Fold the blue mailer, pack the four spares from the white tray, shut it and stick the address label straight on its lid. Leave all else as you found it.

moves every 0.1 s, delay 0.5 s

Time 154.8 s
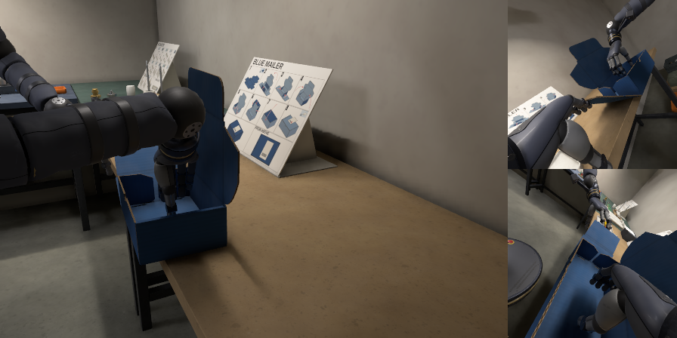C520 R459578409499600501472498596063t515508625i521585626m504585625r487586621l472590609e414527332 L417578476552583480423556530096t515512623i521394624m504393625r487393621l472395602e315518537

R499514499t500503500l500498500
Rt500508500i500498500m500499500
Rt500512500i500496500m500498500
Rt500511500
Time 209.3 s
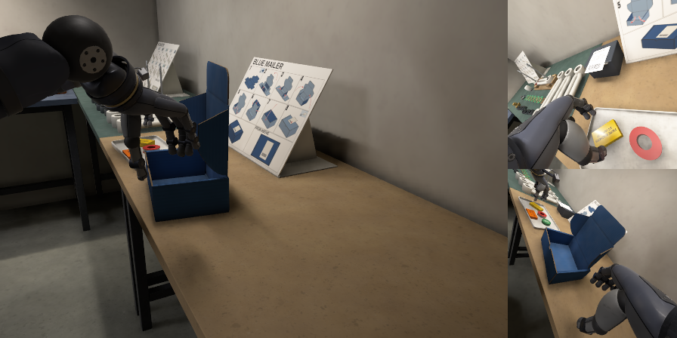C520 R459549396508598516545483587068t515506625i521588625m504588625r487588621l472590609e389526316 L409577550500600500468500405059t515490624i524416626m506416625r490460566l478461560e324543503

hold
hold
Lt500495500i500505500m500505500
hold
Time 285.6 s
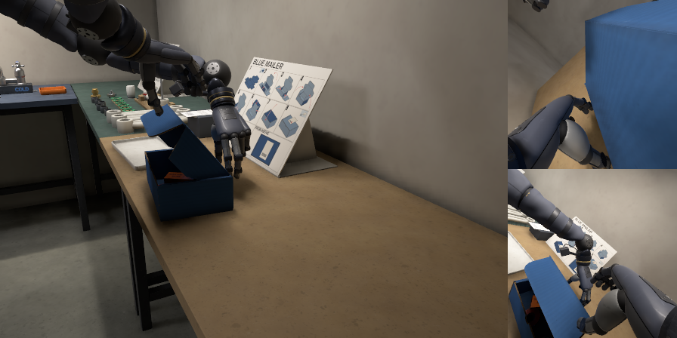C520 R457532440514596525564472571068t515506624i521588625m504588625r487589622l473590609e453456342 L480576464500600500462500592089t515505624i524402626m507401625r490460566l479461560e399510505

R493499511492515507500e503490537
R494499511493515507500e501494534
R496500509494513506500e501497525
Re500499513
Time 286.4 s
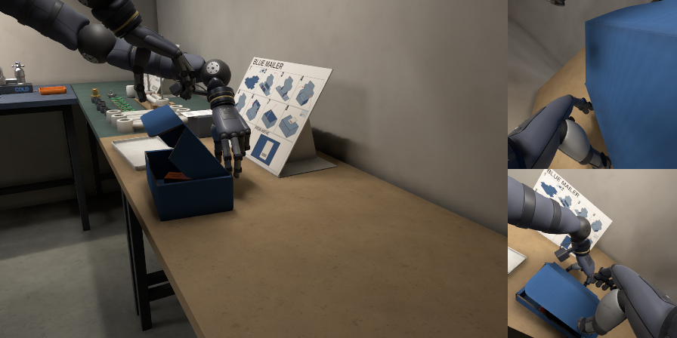C520 R450531449499600500593501538068t515506624i521588625m504588625r487589622l473590609e458450372 L480576464500600500462501592089t515505624i524402626m507401625r490460566l479461560e399511505

R503508501499500502500 L498500500
R511525504498500507500 L495500499
R513534504497500509500 L494501498
R508529502498500506500e502515504
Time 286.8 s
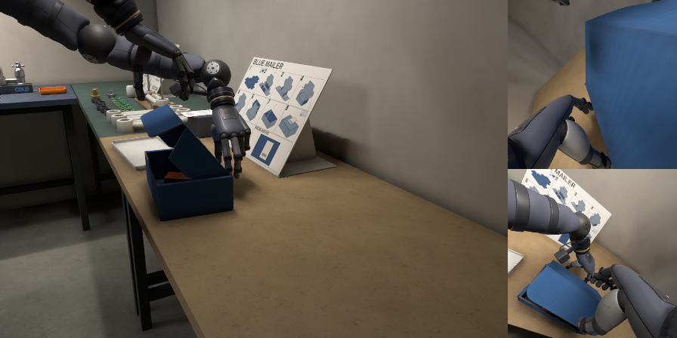C520 R450532449497600498594504535068t515506624i521588625m504588625r487589622l473590609e458450373 L480576464500600500462501592089t515505624i524402626m507401625r490460566l479461560e399511505

R502518501
R499508500
hold
hold
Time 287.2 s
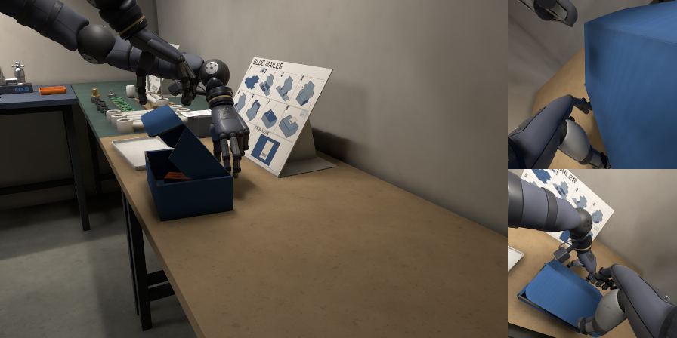C520 R453538450490599496593510534068t515506624i521588625m504588625r487589622l473590609e458456373 L479576464500600500461501592089t515505624i524402626m507401625r490460566l479461560e398511507

hold
Li500500499
Rt500503500i500497500m500497500r500497500l500497500
R497504499502500494500t500511500i500489500m500489500r500489500l500495500
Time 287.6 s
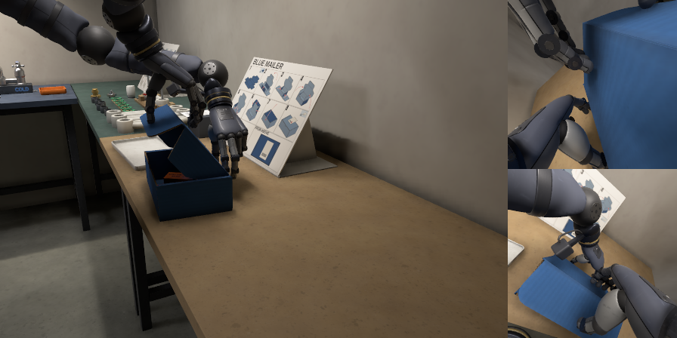C520 R454545450487599495593514534068t515506624i521588625m504588625r487589622l473590609e459458375 L479576464500600500461501592089t515505624i524402626m507401625r490460566l479461560e398512507

R494508497505500486500i500495500m500497500r500494500l500495500 Li500499500
R492511497506500482500t501526497i500488499m500494499r500495500l500495500
R493511498506500482500t501516498i500494499m500499499
R494511498507500482500t500509499i500492500m500495500r500495500l500494500e498519516
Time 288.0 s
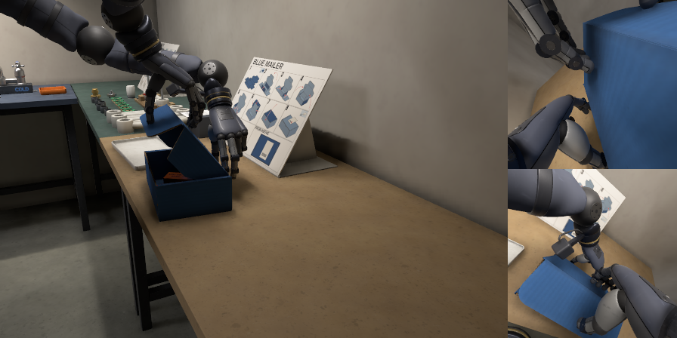C520 R454545450487599495593514534068t515505624i521588625m504588625r487589622l473590609e459458375 L479576464500600500461501592089t515505624i524402625m507401625r490460566l479461560e398512507

R494512498507500482500t500499500m500495500r500492500l500492500
R495511499506500482500r500492500l500493500 Li500500501
R497510499506500482500t500501500i500496499m500496500r500494500l500495500e496530513
R498510499507500482500t500505500l500497500e494539505
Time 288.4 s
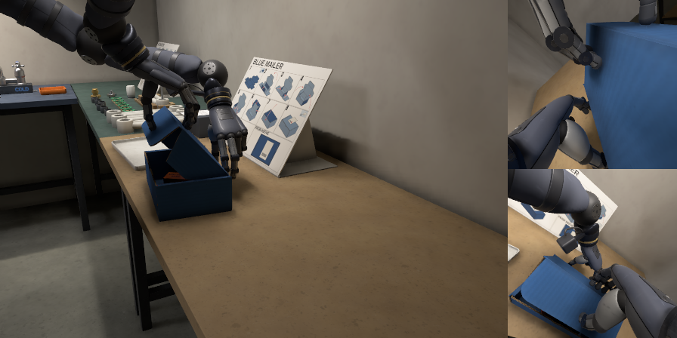C520 R452548450507600502594493535045t515521624i521579625m504581625r487581622l473583609e459464378 L479576464500600500461501592089t515505624i524401625m507401625r490460566l479461560e398512507

R499511499507500482500i500498500r500498500e492544499 Li501501500
R499512499506500482500m500498500r500498500l500498500e489546497 Li501501500
R498514498506500481500t501502500m500499500e486547497
R496517498506500482500t501500500i501500500e484545498
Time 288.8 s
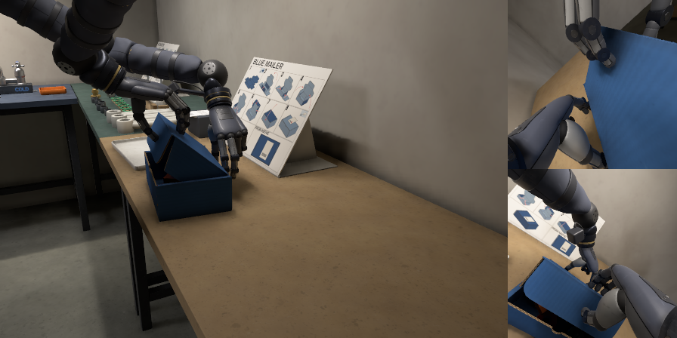C520 R451552449532594511588466533039t515521624i521574625m504576625r487573622l473575609e457474385 L479576464500600499461501592090t515505624i523401626m507401625r490460566l479461560e398512507

R494520497506500484500t500499500i500501500m500501500e482541498
R494515497502500495500t500498500e487529489 Li502500499
R494508497497500509500i500501500e495515476
R497504498494500516500t500499500i500501500e498508469
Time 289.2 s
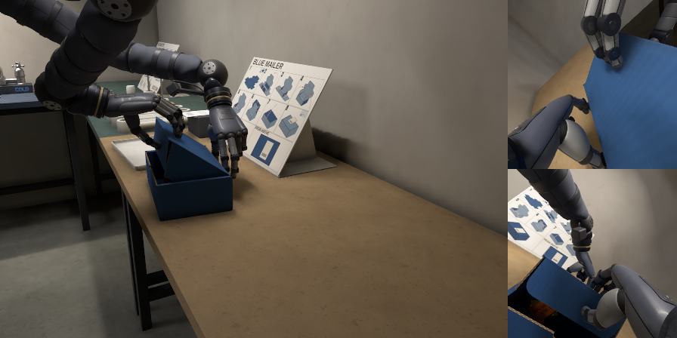C520 R450556449555581520576442529034t515524624i521572625m504573625r487570622l473572609e453493384 L479576464500600500461501592089t515505624i523402626m507401625r490460566l479461560e398512507

R498503498493500517500e499503474
R498502498493500518500t500501500r500499500
R498502499494500518500
R498502499494500518500t500496500i500503500m500503500r500507499l499508500
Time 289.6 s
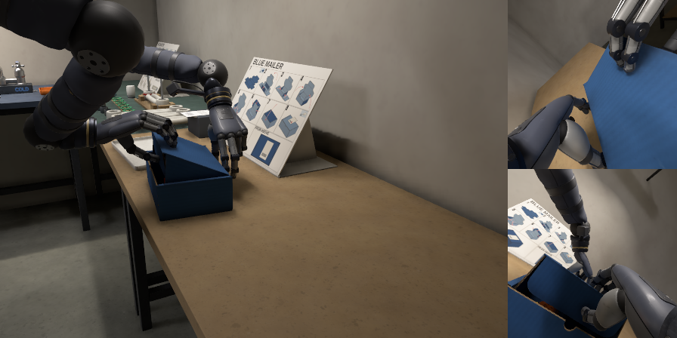C520 R448561448565572524568431526037t515521624i521573625m504574625r487571622l473572609e448505379 L479576464500600499461501592089t515505624i524402625m507401625r490460566l479461560e398512507

R498503499494500518500i500504500m500504500r500509499e506488493
R500504500494500518500i500504500m500503501r500507500 Li500500501
R501504500493500518500i500501500 Li499500501
R501504500493500518500
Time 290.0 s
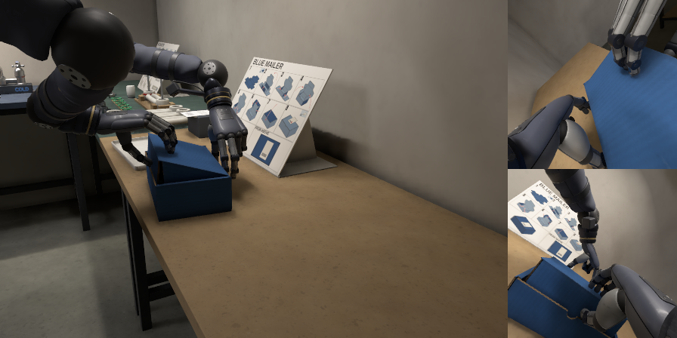C520 R446563447544589516583454531039t515520624i521574625m504575625r487571622l473572609e449504370 L479576464500600500461501592089t515505624i525402625m507401625r490460566l479461560e398511507

R502504501494500518500r500499500
R503505501494500517500
R502505500494500516500m500499500e504491501
R500507499496500511500 L500500500
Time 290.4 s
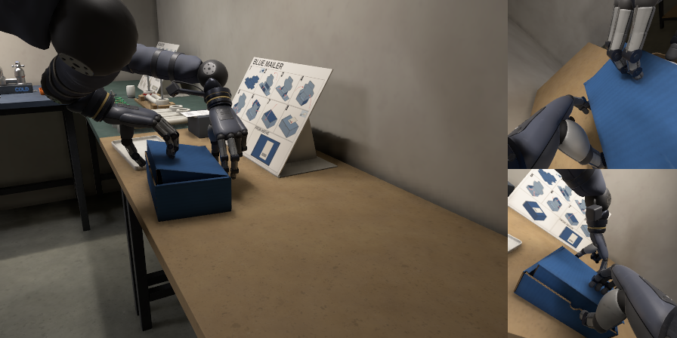C520 R444565447519598507592480534047t515517624i521578625m504578625r487579622l472579609e451500367 L479576464500600500461501592089t515505624i525401625m507401625r490460566l479461560e398512507

hold
R497509498498500503500 Li500500499
R497509498m501500501
Ri500501501
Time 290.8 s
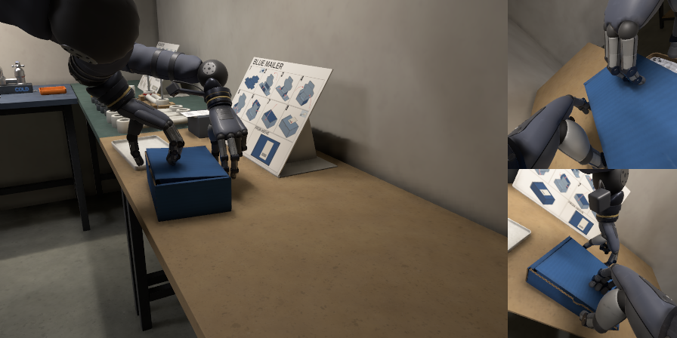C520 R445565447494600498593506535047t515516624i521577625m504578625r487578622l472579609e453495366 L479576464500600500462501592089t515505624i524402626m507401625r490460566l479461560e398512507

Li500499500
hold
R497503498499500501500m500500501
R497496497499500500500
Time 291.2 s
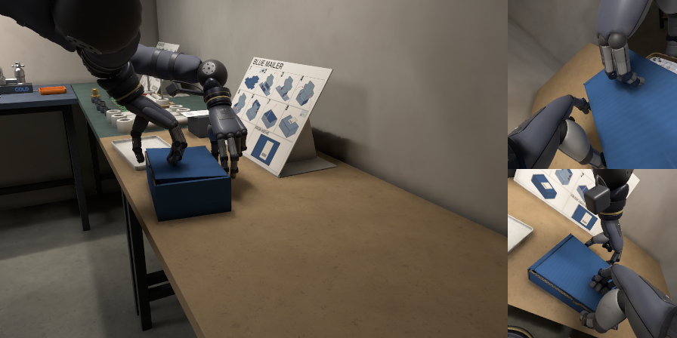C520 R445565447489599496593512535047t515516624i521577625m504578625r487578622l472579609e453495366 L478576464500600500461501592089t515505624i524402625m507401625r490460566l479461560e398512507

R498496497501500494500m500499501
R499499497504500487500
R497503496506501483500m500500499e496509502
R497503496506501482500
R497504496506501483500
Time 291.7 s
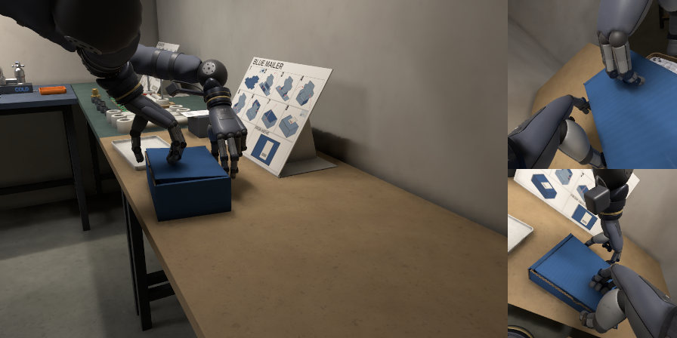C520 R444564447489599496593512535047t515516624i521578626m504578626r487578622l472579609e453495366 L479576464500600499461501592089t515505624i524401625m507401625r490460566l479461560e398512507

R497505496506501483500
R497505496506500483500
R497505496506500482500e493514508
R498507497506501482500
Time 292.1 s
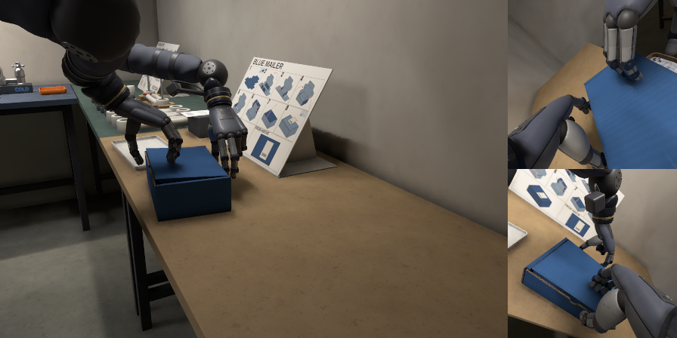C520 R444565445511599503593488534047t515516624i521578626m504577625r487578622l472580609e452498366 L479576464500600500462501592089t515505624i524401625m507401625r490460566l479461560e398511507

R498509499506500483500e488521507
R500508501505500486500e488520502
R503506501504500490500e490515500
R506504502502500494500e494509497
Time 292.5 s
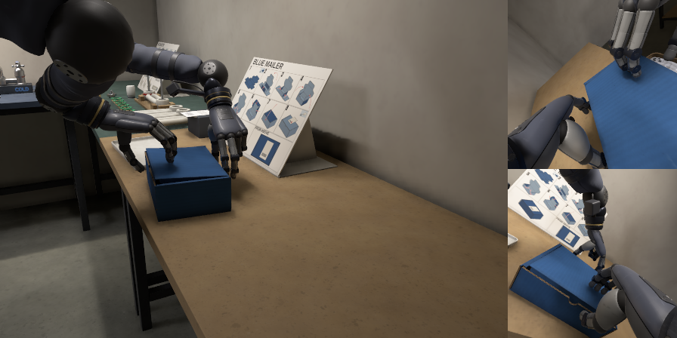C520 R444566444536593512587462531047t515516624i521578626m504578625r487578622l472580609e449505368 L479576464500600500462501592089t515505624i524401625m507401625r490460566l479461560e398512507

R507502502e496505495
R505500502
hold
hold
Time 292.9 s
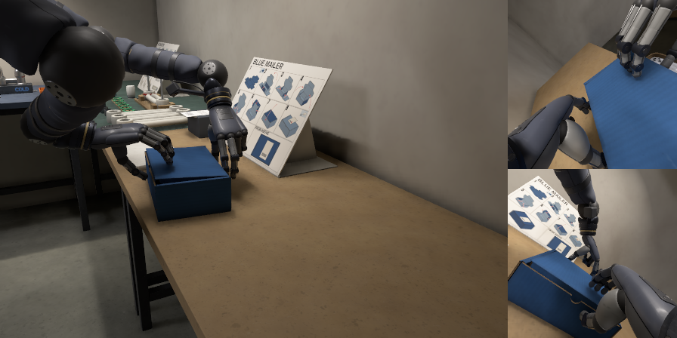C520 R445569444554582519577443527047t515516624i521578626m504578625r487578622l472580609e444512370 L479576464500600499462501592089t515505624i524401625m507401625r490460566l479461560e398512507

R500498500500500502500t500502501 L498500499500500502500i501501500
R498495499499500504500t500503501 L496500498499500504500
R497492498498500506500 L494500498498500506500i502501500
R495489498497500508500 L492500497497500508500
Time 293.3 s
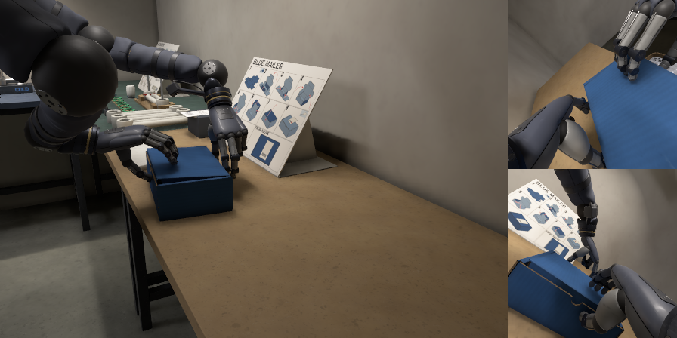C520 R447569445556581519576441527049t515514624i521578626m504578625r487578622l472580609e443513368 L479576464500600500461501592089t515505624i523401625m507401625r490460566l479461560e398511507

R494487498497500510500t501505500 L490501497497500510500
R494486498496500510500t501506499 L489502497497500511500t501499500
R495487498496500511500 L489502496496500511500i501499501
R495488499496500511500t500506499 L489502496496501511500
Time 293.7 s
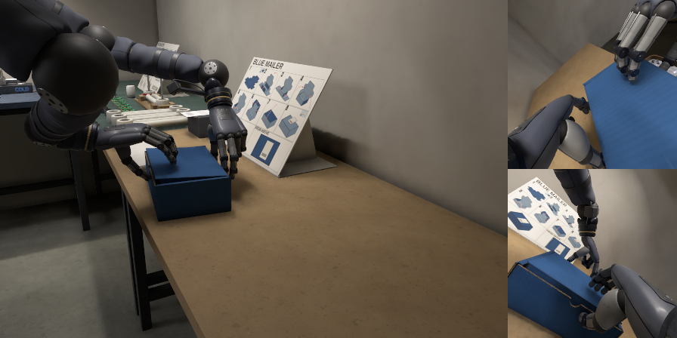C520 R446568444551584518579446528050t515514625i521578626m504578625r487578622l472580609e444512367 L477576463495600498461500592089t515505624i523402625m507401625r490460566l479461560e398511506

R496489499497500510500t500506499e506490498 L489502496496501510500
R497490499497500509500t500506499 L490503497497500509500
R498492499497500507500t500507499 L492502497498500507500i502501500
R499494500498500505500 L494502498498500505500t502500500
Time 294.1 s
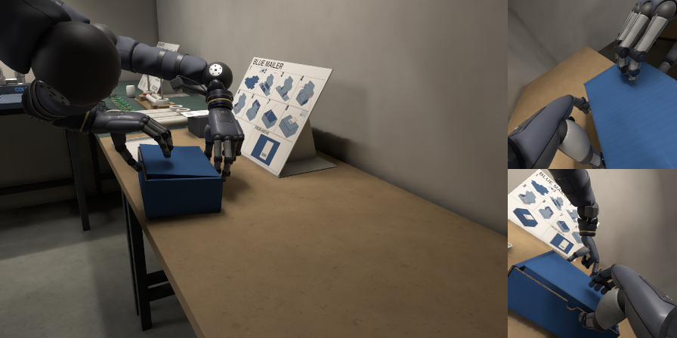C520 R443563443538592513587460530049t515514625i521578626m504578625r487578622l472580609e446509364 L472577462480598493461499592088t514505624i524402625m507401625r490460566l479461560e401510502

L496501498i502501499
R500499500 L498500499500501501500
Lt502500500
Rt501507500
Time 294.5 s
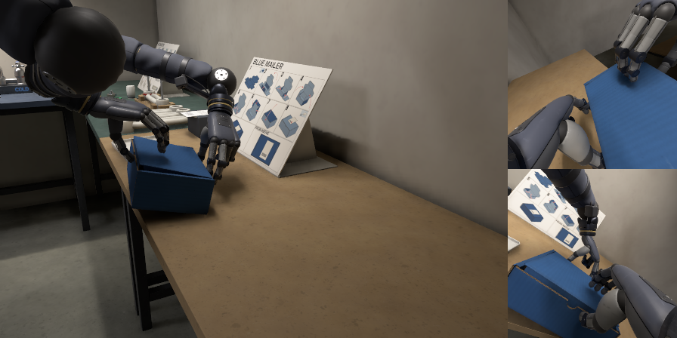C520 R441559443525596508591474532048t515515624i521578626m504578625r487578622l472580609e448505363 L468577460467594488461498592089t514505624i523401626m507401625r490460566l479461560e403509498

hold
hold
R502502501501500498500 L501499500500500498500t502501500i502499500
R503504501502500496500 L503499501501500496500
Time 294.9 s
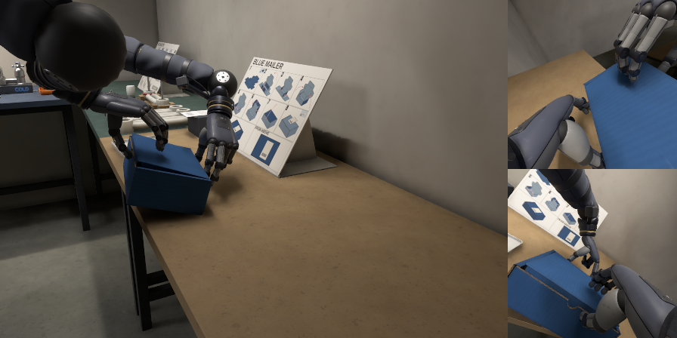C520 R440558442523597508591476532048t515515624i521578626m504578625r487578622l472580609e449505363 L467578460464593487461498592088t515504624i523402625m507401625r490460566l479461560e404508496

R504506501502501493500 L506498502502501493500
R504508502503501491500t501508499 L508497503503501491500
R505510502504500490500 L509497503504500490500
R506512502504500489500e496506506 L509497503504500489500
R507513502504500488500 L510497503504500488500
R507512503504500488500 L510497503503500488500
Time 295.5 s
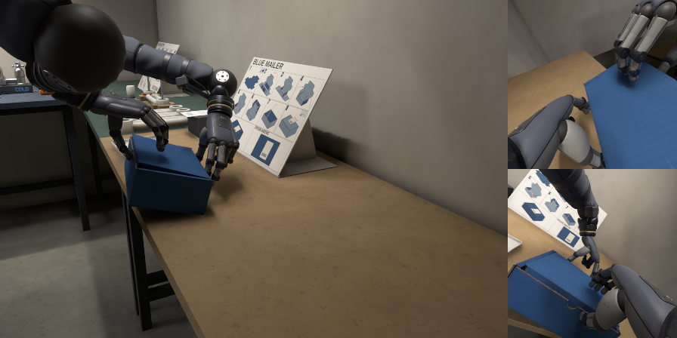C520 R441559443526596509591472532048t515515625i521578626m504578625r487578622l472580609e448506363 L468577460468594488461498592088t515505624i524402625m507401625r490460566l479461560e403509498

R507512503504500489500 L509499503503501489500
R507512502503500490500 L508499503503501491500
R506509502503500492500 L506499502503500493500t502501501
R505507501502500494500 L504500501502500494500i502499501
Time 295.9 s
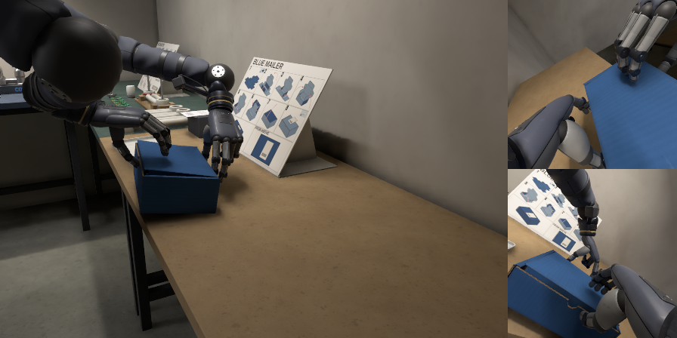C520 R443564443540591514586458530047t515516624i521578626m504578625r487578622l472580609e446509365 L473576462482598494461499592088t515505624i524402625m507401625r490460566l479461560e400510503

R504505501
Lt501500500i501501500
Rt501504500 Lt500493501i500506500m500504500r500500499l500500499
Lt500484502i499510501m500508500r500500497l500500497
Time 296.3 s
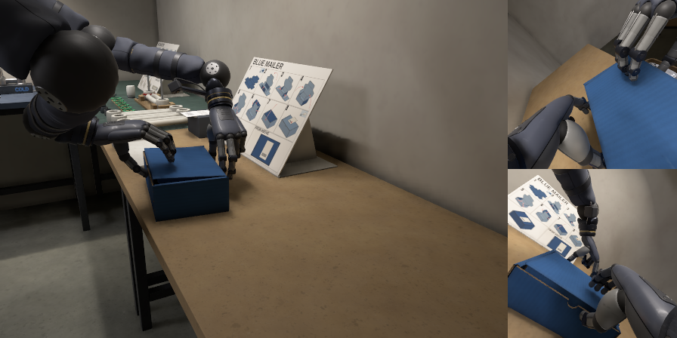C520 R446568445552583518579445528046t515517624i521578626m504578625r487578622l472580609e443513367 L478576464496600498461500592089t515505624i524402625m507401625r490460566l479461560e398511505

R502501500 Lt501477503i500511502m500511500l501500497
R499499500500500501500t502503500 Lt501486501i500506501m500506500r500500497
R496497500499500504500 Lt501497499i501501500m500499500r500500497l501499497
R496496501496500510500t501502500e506493499 Lt500507498i501497499m500495500
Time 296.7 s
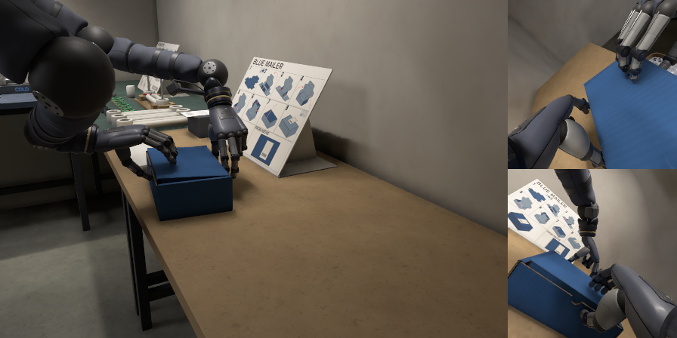C520 R446569445555581519577442527045t515518624i521578626m504578625r487578622l472580609e443514367 L479576464500600500461500592091t515507625i524401626m507401625r490460566l479461560e398512506

R497496503495500514500t500500501e508489499 Lt500510499i501495499m500495500r500500497
R498499503496500513500t499497500 Lt500516499i501492499m500493500r500500502l500501505
R499503502497500510500t499496500 Lt500512499i501492499l500501505
Li501496500
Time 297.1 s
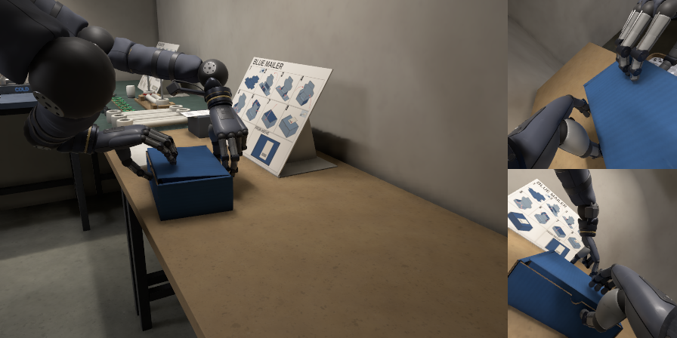C520 R446569445554582519578443527044t516519624i521578626m504578625r487578622l472580609e443513367 L479576464500600499461500592061t515486627i522410627m506411625r490460563l479461557e398512506

Lr499500502
Li500501500r499500502
R500501500m500499501
R500504499499500503500 Li500501500r500500502
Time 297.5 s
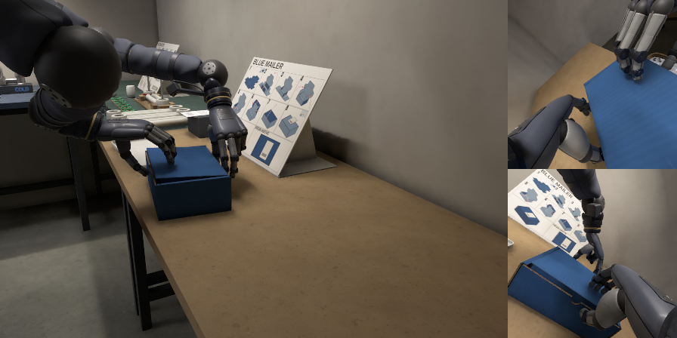C520 R444569446538591513586459530045t516519624i521578626m504578625r487578622l472580609e446510366 L479576464500600500461500592082t515501626i523403626m507404626r491460562l479461557e397512506

R500507499499500505500 Li500501500
R500508499
R500508499499500502500
R500508499
Ri500499500m500498502 Li501500500
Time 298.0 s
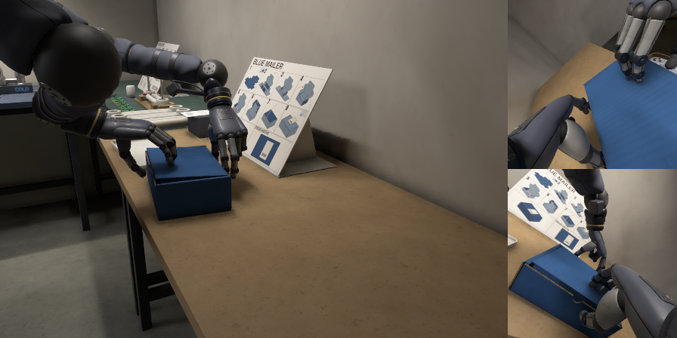C520 R444569446536593513587462531047t516516624i521578626m504578625r487578622l472580609e446510366 L479576464500600500461500592088t515505625i524401625m507402625r490460565l479461560e397512506

hold
Ri500499499m500497502
R500506499 Li501499500
R500500499
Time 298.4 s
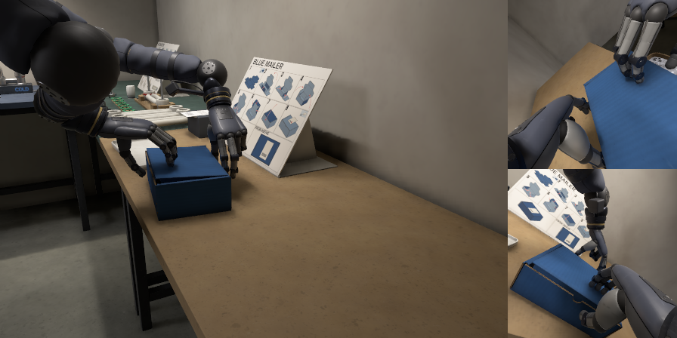C520 R444569446534593512588464531047t516516624i521578626m504579624r487578622l472580609e446510366 L478576464500600500461500592088t515505625i523402625m507402625r490460566l479461560e398512506

R500495500500500501500 Lt501500499
R498494505502500495500m500497500
R496493511503500490500m500500499e497506517
R494496513504500487500i500500501m500501499e495509522 Lt500501500
R495497513504501488500e494509520
R496499507503500493500
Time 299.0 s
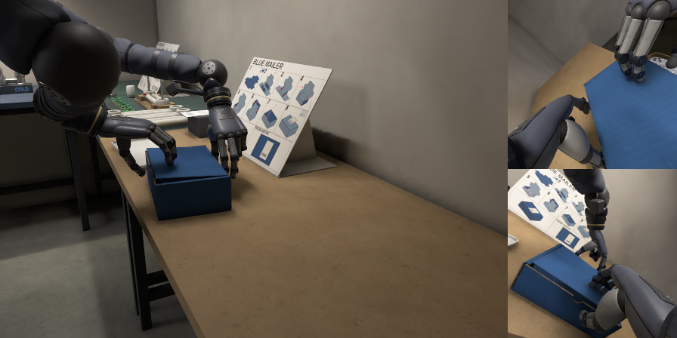C520 R444568446533594512588465531046t516516624i521577625m504578626r487578622l472580609e446510365 L479576464500600500461500592088t515505625i524401625m507402625r490460566l479461560e397512506

R499499502 Li500501500
hold
hold
Li500499500
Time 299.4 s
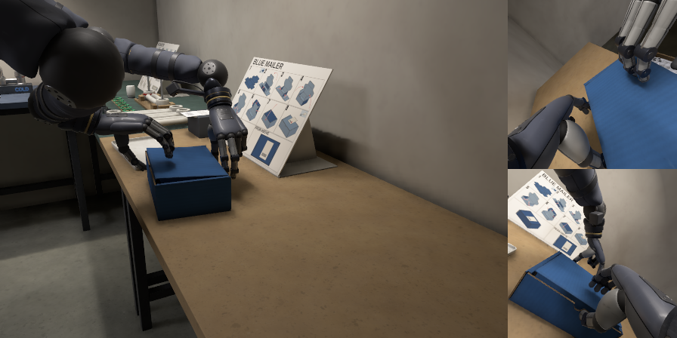C520 R443566450547587516582451529046t516516624i521577625m504577626r487578622l472580609e444513373 L479576464500600500461500592089t515505624i524401625m507402625r490460566l479461560e397512506

hold
R500499501
R500499500e501503501 L500499500e500503502
Re502506501 Le499507504
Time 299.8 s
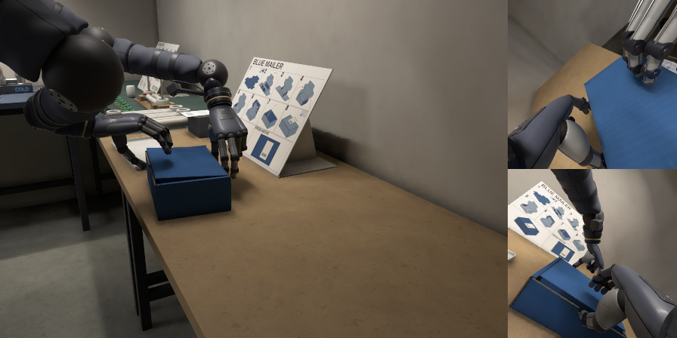C520 R443565451550585518580447528046t516516624i521577626m504577625r487578622l472580609e444513374 L479576464500600500461500592089t515505624i524402626m507402625r490460566l479461560e397512506

Re503508500 Le500509506
Re504509500 Le500510507
R500499500e504511500 Le500512508
Re505512501 Le500514508
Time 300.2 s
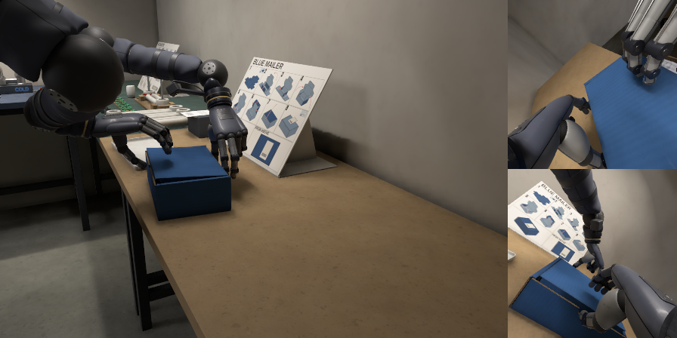C520 R443565452550585518580447528046t516516624i521577626m504577625r487578622l472580609e444514374 L479576464500600500461500592089t515505624i524401625m507402625r490460566l479461560e397513507

Re505512501 Le501514507
Re504513501 Le501513507
Re504512501 Le501513506
R500500500e504511502 Le501512505
